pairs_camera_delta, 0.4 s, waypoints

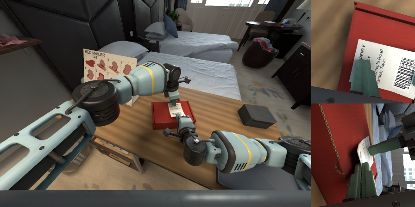R 116 67 537, -7 -45 89, -3 -89 -45, 0. L 108 2 606, 21 66 72, 7 73 -68, 0. Base. Head 0 47. Camera 529, 0 -68 -73

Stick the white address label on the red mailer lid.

R: position x=+0 y=-1 z=-2 rotation rx=-0.1 ry=+0.0 rz=+0.0 grip=+10 | L: position x=+1 y=+4 z=+4 | base forward=+0 left=+0 turn_left=+0.0
